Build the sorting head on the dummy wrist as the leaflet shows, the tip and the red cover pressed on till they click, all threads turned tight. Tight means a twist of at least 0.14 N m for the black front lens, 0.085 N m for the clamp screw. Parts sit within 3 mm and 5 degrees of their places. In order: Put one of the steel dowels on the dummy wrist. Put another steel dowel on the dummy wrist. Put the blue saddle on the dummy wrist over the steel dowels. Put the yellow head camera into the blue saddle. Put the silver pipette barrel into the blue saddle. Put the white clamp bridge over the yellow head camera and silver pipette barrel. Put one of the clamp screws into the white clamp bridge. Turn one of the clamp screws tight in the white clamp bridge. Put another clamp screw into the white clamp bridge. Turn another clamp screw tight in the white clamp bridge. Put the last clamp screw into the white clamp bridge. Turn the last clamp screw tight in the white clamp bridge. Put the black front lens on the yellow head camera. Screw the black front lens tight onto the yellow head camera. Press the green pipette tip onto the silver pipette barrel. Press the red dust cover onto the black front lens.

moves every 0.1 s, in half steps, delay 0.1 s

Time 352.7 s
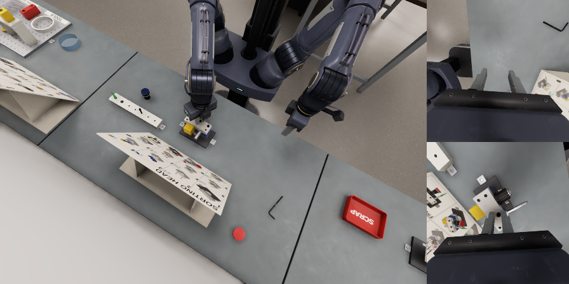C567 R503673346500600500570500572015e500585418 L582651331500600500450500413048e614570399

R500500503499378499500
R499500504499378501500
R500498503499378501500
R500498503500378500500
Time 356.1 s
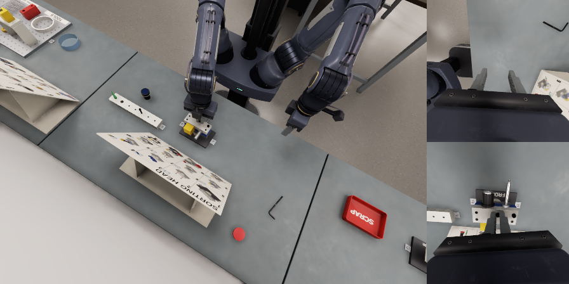C567 R504673346501600500584499445008e512584418 L582651331500600500450500413048e614570399

R497500500500620503500
R497500500499620501500e548508494
R497500500499622501500
R497500500500620500500
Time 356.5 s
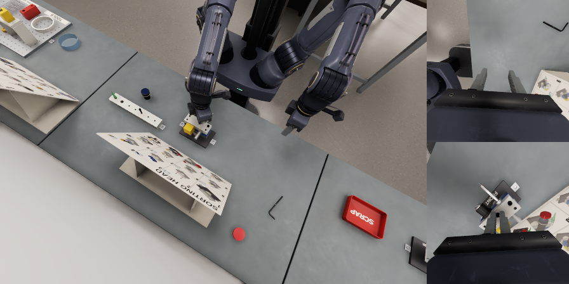C567 R504673346500600501511501401008e521586417 L582651331500600500450500413048e614570399

R497500500500624500500
R496500501499622501500
R496500501500620503500
R497500503501618501500
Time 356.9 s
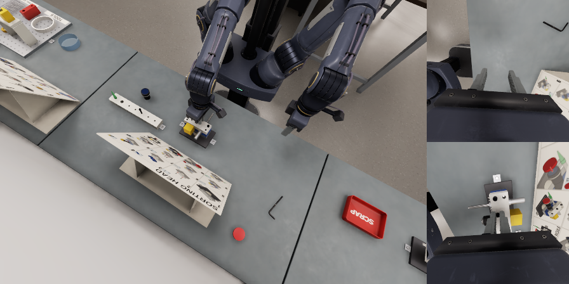C567 R504673346501600501429501430008e529589415 L582651331500600500450500413048e614570399

R499500501501622501500e544526490
R499500501499614501510
R499498501499570501508
R499498501499526501500
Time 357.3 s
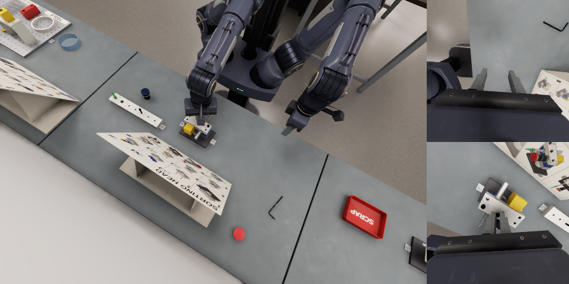C567 R504673346501600500400501498008e536593414 L582651331500600500450500413048e614570399

hold
R500500503500500500500
hold
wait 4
R499498504500450500500
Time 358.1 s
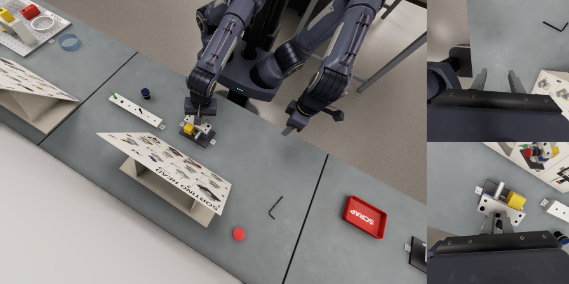C567 R503673346500600500400500500016e536593414 L582651331500600500450500413048e614570399

R499498504500400500500
R497498503500380500500
R499498501499378501500e466484506
R500498503499378501500
